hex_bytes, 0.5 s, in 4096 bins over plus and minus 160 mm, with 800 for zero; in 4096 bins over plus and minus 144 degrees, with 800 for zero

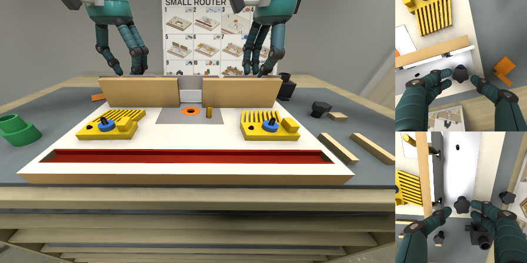R 141 80 336, 0 100 1, -12 -1 99, 34, tips 0 -26 145, 12 25 146, -12 25 146. L -170 79 341, -1 100 0, -94 -1 34, 34, tips 0 26 145, 12 -25 146, -12 -25 147. Base. Head 0 38. Camera 179, 0 62 79, 100 0 0

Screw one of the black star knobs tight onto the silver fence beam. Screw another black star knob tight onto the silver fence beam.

8017FE8B28017FD605CB78008348018007C98008007C47FF8118048B58047FE60ACC08007D3801800842801800842801800800800800800
